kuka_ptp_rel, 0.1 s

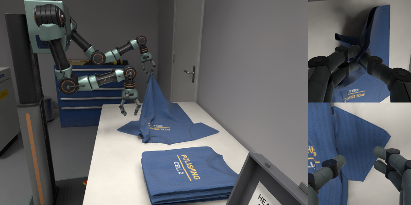R joints 4 -9 100 -9 -104 -165, 439 -191 110, 0 0 -100, -96 28 0, 41, tips 0 -30 147, 12 27 148, -12 29 148. L joints 37 -8 80 -6 -101 166, 651 175 273, 29 -3 -96, 92 -27 29, 0, tips 0 8 146, 12 -6 146, -12 -5 147. Torso joints 861. Base. Camera 252 -1380 559, 25 92 -31, 97 -26 2

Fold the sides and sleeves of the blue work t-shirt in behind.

R: PTP_REL {A1 -0.45, A2 0.13, A3 -0.16, A4 0.15, A5 0.61, A6 0.05}
R: GRIP(65.9)
R: SET_middle({middle_x 0.0, middle_y 1.6, middle_z -0.6})
